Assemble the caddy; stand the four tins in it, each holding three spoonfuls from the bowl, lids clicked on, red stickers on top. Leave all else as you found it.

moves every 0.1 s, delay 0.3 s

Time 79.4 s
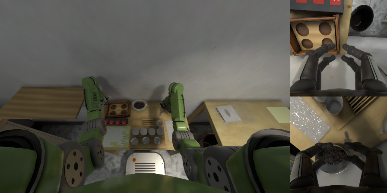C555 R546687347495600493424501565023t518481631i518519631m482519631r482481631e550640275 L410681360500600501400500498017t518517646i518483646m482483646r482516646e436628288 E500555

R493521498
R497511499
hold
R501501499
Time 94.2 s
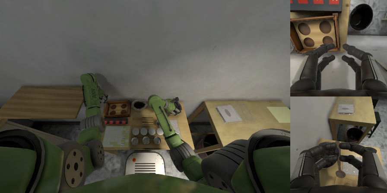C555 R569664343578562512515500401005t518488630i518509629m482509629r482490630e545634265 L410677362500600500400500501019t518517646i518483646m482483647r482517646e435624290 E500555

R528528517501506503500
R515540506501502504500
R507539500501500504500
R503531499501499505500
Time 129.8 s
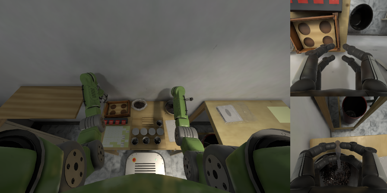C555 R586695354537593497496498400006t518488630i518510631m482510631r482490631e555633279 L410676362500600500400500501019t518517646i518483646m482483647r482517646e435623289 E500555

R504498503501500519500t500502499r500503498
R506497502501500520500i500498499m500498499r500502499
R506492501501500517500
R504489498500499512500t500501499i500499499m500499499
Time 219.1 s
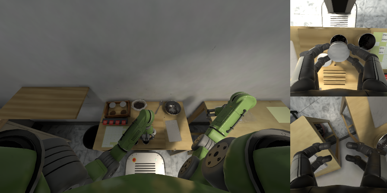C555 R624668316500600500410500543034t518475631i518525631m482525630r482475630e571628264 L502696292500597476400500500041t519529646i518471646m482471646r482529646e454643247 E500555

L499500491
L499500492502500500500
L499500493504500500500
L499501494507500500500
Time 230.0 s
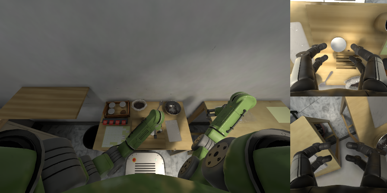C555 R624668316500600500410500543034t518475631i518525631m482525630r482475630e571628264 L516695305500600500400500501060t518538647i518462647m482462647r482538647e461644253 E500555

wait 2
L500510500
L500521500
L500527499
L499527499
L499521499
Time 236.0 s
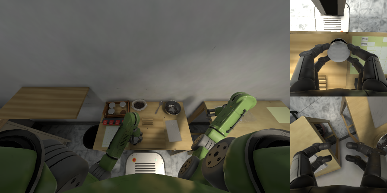C555 R624668316500600500410500543034t518475631i518525631m482525630r482475630e571628265 L481698288499597476400500501041t519528646i518471646m482472646r482528646e447642234 E500555

L499501493507499500500i502532488m502532488r502468488
L500502495510500500500i502532488m502532488r502468488
L499502496511500500500i502532488m502532488r502468488
L499502496511500500500i502532488m502532488r502468488
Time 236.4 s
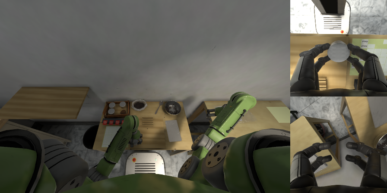C555 R624668316500600500410500543034t518475631i518525631m482525630r482475630e571628265 L481698285500598480400500501041t519528646i518471646m482472646r482528646e445642231 E500555

L499503497509500499500i502532488m502532488r502468488
L500503498507500499500i502532488m502532488r502468488
Li502532488m502532488r502468488
Li502532488m502532488r502468488
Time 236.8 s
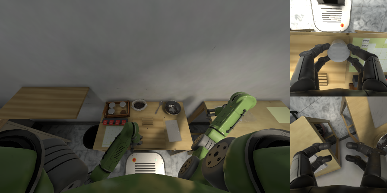C555 R624668316500600500410500543034t518475631i518525631m482525630r482475630e571628265 L481699285499600495400499501041t519528646i518471646m482472646r482528646e439642225 E500555

Li502532488m502532488r502468488
Li502532488m502532488r502468488
L499500499i502532488m502532488r502468488
L499503499i502532488m502532488r502468488
L499506499i502532488m502532488r502468488
L500507499i502532488m502532488r502468488
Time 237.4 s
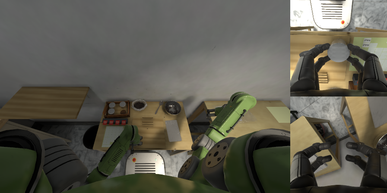C555 R624668316500600500410500543034t518475631i518525631m482525630r482475630e571628265 L481700284500600500400500501041t519528646i518471646m482472646r482528646e436641222 E500555

L499509499i502532488m502532487r502468488
L499510499500500500500i502531489m502532488r502468488
L499511499
L499511499
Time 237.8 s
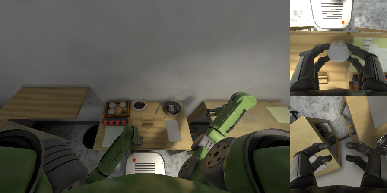C555 R624668316500600500410500543034t518475631i518525631m482525630r482475630e571628265 L481701285500600500400500500041t519528646i518472646m482472646r482529646e436641223 E500555

hold
hold
L498502499
L498494499
L499484499
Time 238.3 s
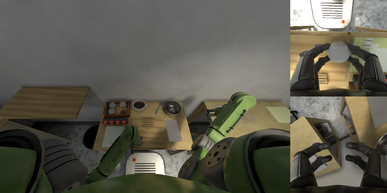C555 R624668317500600501410500543034t518475631i518525631m482525630r482475630e571628265 L481702285500600501400500500040t520529646i518472645m482473645r482529646e436641223 E500555

L500473500
L498466501
L496464506
L489474522500499500500
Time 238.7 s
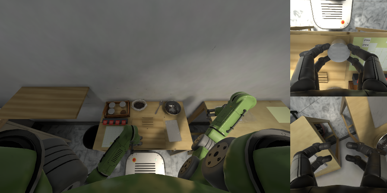C555 R624668316500600500410500543034t518475631i518525631m482525630r482475630e571628264 L481698284500600500400500500041t520528646i518472646m482472646r482529646e436641222 E500555

L482488539500498501500
L478497548500498501500
L476500549500498500500
L475500550500498500500
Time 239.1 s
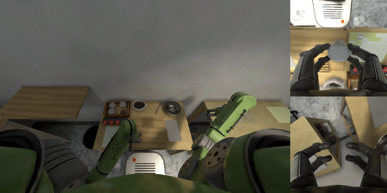C555 R624667316500600500410500543034t518475631i518525631m482525630r482475630e571628265 L479685289501600500400501500041t520528646i518472646m482472646r482529646e440640225 E500555

L475500550501498501500
L476500549501498501500
L476500549501497501500
L476500549
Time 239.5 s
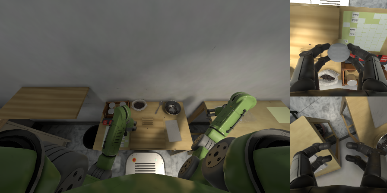C555 R624668316500600500410500543034t518475631i518525631m482525630r482475630e571628264 L469685309501600499400501497041t520528646i518472646m482472646r482529646e450641237 E500555

L476500549501498501500
L477500547501498500500
L479500543501498500500
L483500533
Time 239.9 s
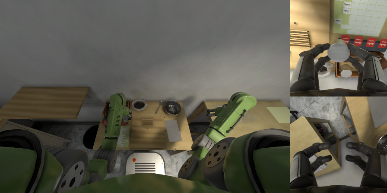C555 R624668316500600500410500543034t518475631i518525631m482525630r482475630e571628264 L458685332500600499400500493041t520528646i518472646m482472646r482529646e452640261 E500555

L488499522501499501500
L494499511
L498499503
L499499499501500500500
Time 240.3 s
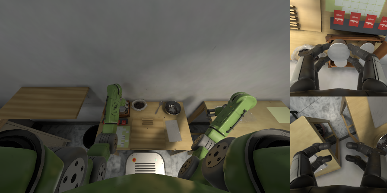C555 R624668316500600500410500543034t518475631i518525631m482525630r482475630e571628264 L451686347501600499400501491041t520528646i518472646m482472646r482529646e451637272 E500555

Li500532488
hold
hold
hold
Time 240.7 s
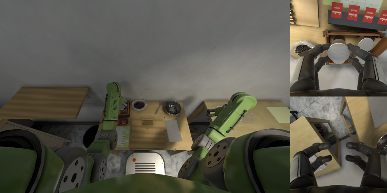C555 R624668316500600500410500543034t518475631i518525631m482525630r482475630e571628264 L450686350500600500400500491041t520528646i518472646m482472646r482529646e451637275 E500555

hold
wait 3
L499510499500498500500
L497521499500496500500
L497528498
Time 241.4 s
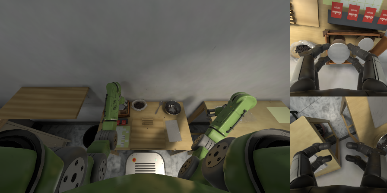C555 R624668316500600500410500543034t518475631i518525631m482525630r482475630e571628264 L450686350500600500400500491041t520528646i518472646m482472646r482529646e451637275 E500555

L498527499
L499522498
L499514499
L499509499
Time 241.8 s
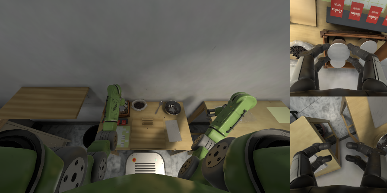C555 R624668316500600500410500543034t518475631i518525631m482525630r482475630e571628264 L449695350500600499401500487041t520528646i518472646m482472646r482529646e451639274 E500555

L500507499
hold
hold
L499502499
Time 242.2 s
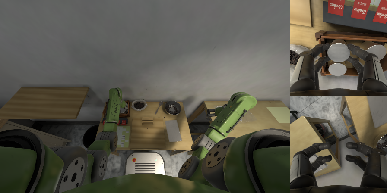C555 R624668316500600500410500543034t518475631i518525631m482525630r482475630e571628264 L449700350500600499401500487041t520528646i518472646m482472646r482529646e451640274 E500555

hold
hold
L499501498500500500500
hold
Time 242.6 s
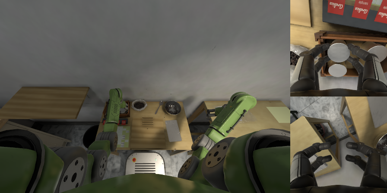C555 R624668316500600500410500543034t518475631i518525631m482525630r482475630e571628264 L449701351500600500401500487041t520528646i518472646m482472646r482529646e451640274 E500555

hold
hold
hold
Lt499481494i500527491m500528490r500472491
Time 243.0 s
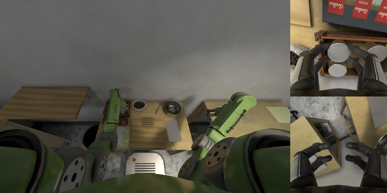C555 R624668316500600500410500543034t518475631i518525631m482525630r482475630e571628264 L449701351500600500401500487041t520528646i518472646m482472646r482529646e451640273 E500555

Lt500492498i500512497m500512497r500488497
Lt500501500i500500501m500500501r500500501
Lt500501500i500499500m500499500r500501500
Lt500501500i500499500m500499500r500501500
Lt500502500i500498500m500498500r500501500
Lt500504500i500496500m500496500r500504500
L500501499t499507500i500494500m500493500r500506500
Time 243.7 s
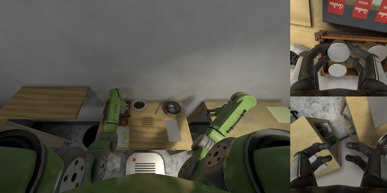C555 R624668316500600500410500543034t518475631i518525631m482525630r482475630e571628264 L449701351500600500401500487045t520531646i518469646m482470646r482531646e451640273 E500555

Lt499504500
Lm500497500r500503500
L499498499r500501500
L499491499
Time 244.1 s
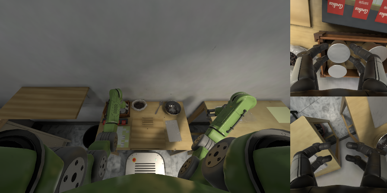C555 R624668316500600500410500543034t518475631i518525631m482525630r482475630e571628264 L449702350500600500401500487055t520536646i518465646m482465646r482535647e451640273 E500555

L499481499t499500500
L499470499
L497462500
L488463500
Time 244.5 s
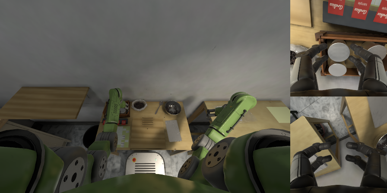C555 R624668316500600500410500543034t518475631i518525631m482525630r482475630e571628264 L449699350500600500401500487057t519537646i518463646m482463646r482537646e451640273 E500555

L476470501
L465480502
L458489503
L457493503
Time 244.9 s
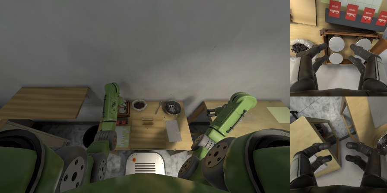C555 R624668316500600500410500543034t518475631i518525631m482525630r482475630e571628264 L446685350500600501401500487057t518537646i518463646m482463646r482537646e450637274 E500555

L457494503
L457494502
L458493502
L466494501
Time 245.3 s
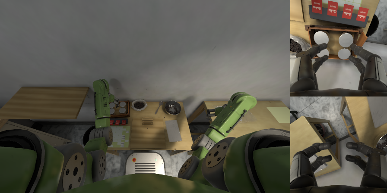C555 R624668316500600500410500543034t518475631i518525631m482525630r482475630e571628264 L429680352500600500401500487057t518537646i518463646m482463646r482537646e445634278 E500555

L475496501
L486498500
hold
L499499499
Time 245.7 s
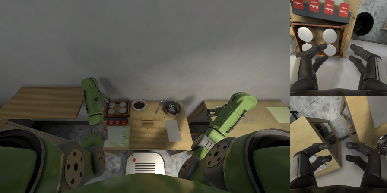C555 R624667316500600500410500543034t518475631i518525631m482525630r482475630e571628264 L413678353500600500401500487057t518537646i518463646m482463646r482537646e438631281 E500555

hold
hold
hold
hold
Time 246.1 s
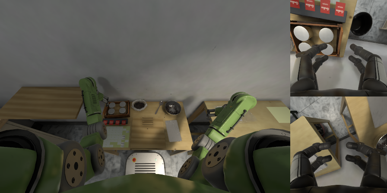C555 R624668316500600500410500543034t518475631i518525631m482525630r482475630e571628264 L410678353500600500401500487057t518537646i518463646m482463646r482537646e437631282 E500555

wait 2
L499505499497501498500t500499500i500501500m500501500r500499500
L497512499493502496500t500494500i500506500m500506500r500493500
L496515500492503495500t500488500i500512500m500512500r500488500
L496516500492504495500t500489500i500512500m500512500r500488500
L496517499491503496500t500489500i500511500m500512500r500488500
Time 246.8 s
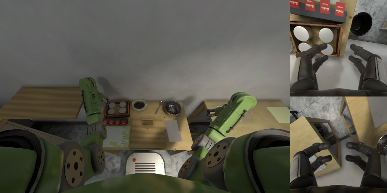C555 R624668316500600500410500543034t518475631i518525631m482525630r482475630e571628264 L410679353501600498401501488057t518536646i518463646m482463646r482537646e436630283 E500555

L496516498492503496500t500498500i500503500m500503500r500496500
L498514498494502497500t500491498i500513497m500513496r500486496
L499513497496502498500t500497500i500503500m500503500r500497500
L500512496t500496499i500506499m500507499r500493498
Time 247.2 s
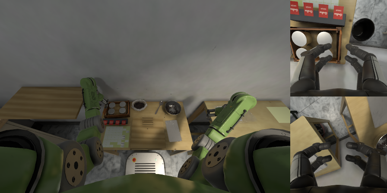C555 R624667316500600500410500543034t518475631i518525631m482525630r482475630e571628264 L409687353508598483401507492029t518522646i518477646m482477646r482523647e432625292 E500555

L501511496t500489496i500515494m500516494r500484494
L501510497t500499500i500501500m500501500r500499500
L501509497t500504502i500495503m500494503r500507503
L501508497
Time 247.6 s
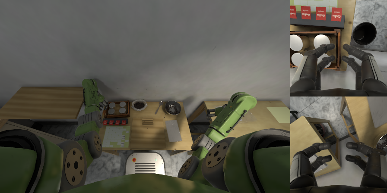C555 R624667316500600500410500543034t518475631i518525631m482525630r482475630e571628264 L409693352511597478401509494018t518517645i518483645m482484645r482515645e431625294 E500555

L501507497m500494502
hold
Li500499500
hold
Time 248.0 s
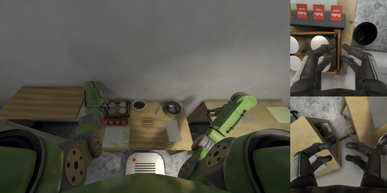C555 R624667316500600500410500543034t518475631i518525631m482525630r482475630e571628264 L409696351510597478401509494019t518518646i518483646m482483646r482517646e431626294 E500555

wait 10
Lt500495500i500505500m500505500r500495500
hold
Lt500495500i500505500m500505500r500495500
Lt500495500i500505500m500505500r500495500
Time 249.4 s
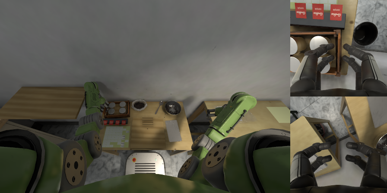C555 R624667316500600500410500543034t518475631i518525631m482525630r482475630e571628264 L409697351510597478401509494022t518519646i518481647m482481647r482519647e431626293 E500555

Lt500495500i500505500m500505500r500495500
Lt500495500i500505500m500505500r500495500
Lt500495500i500506500m500505500r500495500
Lt501500500i500501500m500503500r500495500
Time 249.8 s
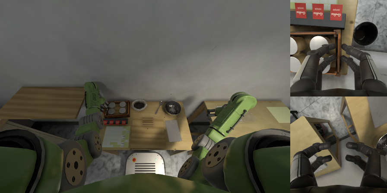C555 R624667316500600500410500543034t518475631i518525631m482525630r482475630e571628264 L409697351510597478401509494010t518513646i518487647m482487647r482513647e431626293 E500555

L501500498t500493497i500511495m500511495r500489495
L501500498t500485491i500523487m500523487r500478487
Lt500478487i500532479m500532479r500469479
Lt500479488i500531481m500530481r500470481
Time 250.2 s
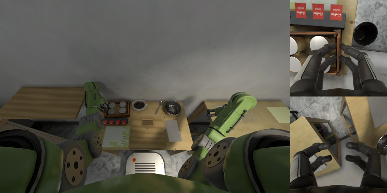C555 R624668316500600500410500543034t518475631i518525631m482525630r482475630e571628264 L409697351510597478401509494004t519509647i518490648m482490648r482509648e431626293 E500555

Lt500480489
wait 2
L500497499
L500494499
L500492499
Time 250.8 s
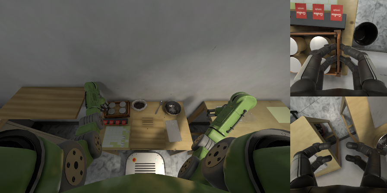C555 R624667316500600500410500543034t518475631i518525631m482525630r482475630e571628264 L409697350510597478401509494000t518507646i518492646m482492646r482508646e431626293 E500555

L500489498
L500485497501500500500
L500482497503499501500
L500486497509499503500
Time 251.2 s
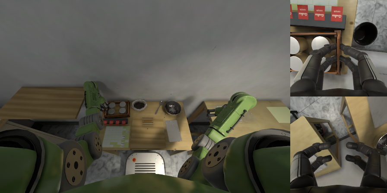C555 R624667316500600500410500543034t518475631i518525631m482525630r482475630e571628264 L409694350510597478401509494000t518507646i518492646m482492646r482508646e432626292 E500555

L501492496513498505500
L499497495515498505500
L496499495516498505500
L495500496515498505500
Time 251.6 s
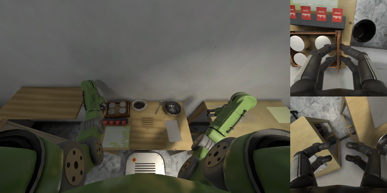C555 R624668316500600500410500543034t518475631i518525631m482525630r482475630e571628264 L409689350507599487400507494000t518507646i518492646m482492646r482508646e433628288 E500555

L495501496513498505500
L496501498508499503500
hold
hold
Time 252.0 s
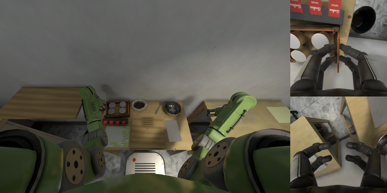C555 R624667316500600500410500543034t518475631i518525631m482525630r482475630e571628264 L407689349499599511400500491000t518507646i518492646m482492646r482508646e439638272 E500555

hold
hold
hold
hold
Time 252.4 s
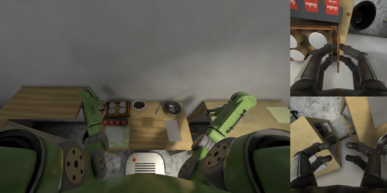C555 R624668316500600500410500543034t518475631i518525631m482525630r482475630e571628264 L407689349498599514400499491000t518507646i518492646m482492646r482508646e439638271 E500555

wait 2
L506502499498500506500
L512505500495500512500t500473483i500539472m500539472r500462472
L514506500495500514500t500472481i500541469m500541469r500460469
L512506500496500512500t500471481i500542468r500459468
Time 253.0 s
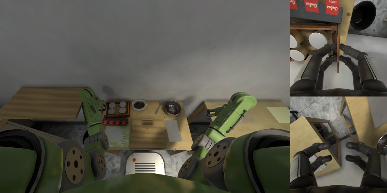C555 R624668316500600500410500543034t518475631i518525631m482525630r482475630e571628264 L407689349497599513400498491000t518507646i518492646m482492646r482508646e439638271 E500555

L506505499497500507500
L501505499
L499504499
L500504499
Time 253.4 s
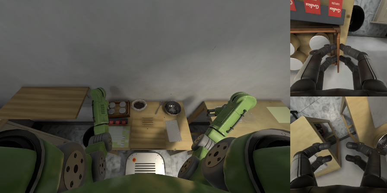C555 R624668316500600500410500543034t518475631i518525631m482525630r482475630e571628264 L412692349479598506403479492000t518507645i518492646m482492646r482507646e444639271 E500555

L500502500501502500500
L501501501500503500500
L501500501500503500500
L501500501500503500500
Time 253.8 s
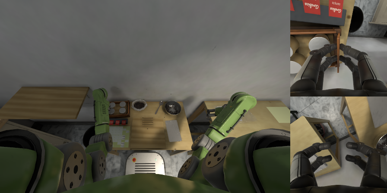C555 R624667316500600500410500543034t518475631i518525631m482525630r482475630e571628264 L412694349479597506403479492000t518507645i518492646m482492646r482507646e445639271 E500555

L500500501
L499501501501500500500
L499502500502499500500
L500502498504500500500
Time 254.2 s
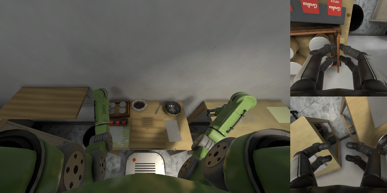C555 R624668316500600500410500543034t518475631i518525631m482525630r482475630e571628264 L412694350479597507402479496000t518507645i518492646m482492646r482507646e444640271 E500555

L501502497503499500500
L502502498502498500500
L502501499501497499500
L501501499500497497500
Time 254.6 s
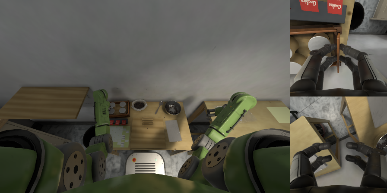C555 R624668316500600500410500543034t518475631i518525631m482525630r482475630e571628264 L412695350478597511402479494000t518507645i518492646m482492646r482507646e445641269 E500555

L497502499501499492500
L493502498502500486500
L492503498502500484500
L493504498502500486500
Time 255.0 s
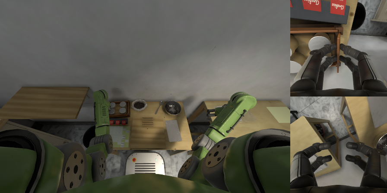C555 R624668316500600500410500543034t518475631i518525631m482525630r482475630e571628264 L413695350480597511402481491000t518507645i518492646m482492646r482507646e445641269 E500555

L495503499502500492500
L498501499501500497500
L499499499
hold
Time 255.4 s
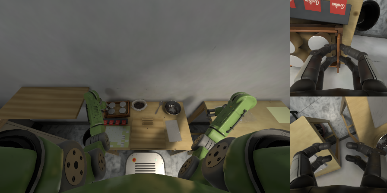C555 R624667316500600500410500543034t518475631i518525631m482525630r482475630e571628264 L411697350501599514400503491000t518507645i518492646m482492646r482507645e440640270 E500555

hold
hold
hold
L499500499
hold
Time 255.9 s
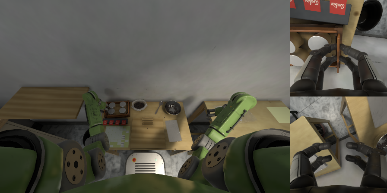C555 R624668316500600500410500543034t518475631i518525631m482525630r482475630e571628264 L410697350502599514400503491000t518507645i518492646m482492646r482507645e440640270 E500555

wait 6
L499502499i501541468m501541468r501460469
L499504499
L499505499
L499504499
hold
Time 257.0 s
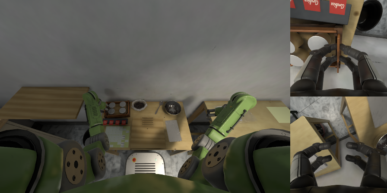C555 R624668316500600500410500543034t518475631i518525631m482525630r482475630e571628264 L410698350502599514400503491000t518507645i518492646m482492646r482507645e440640270 E500555

L499501499t500478487i501534478m501533478r501468479
Lt500492496i500513494m500513494r500488494
Lt500501500i500499500m500500501r500500501
Lt500501500m500499500r500501500
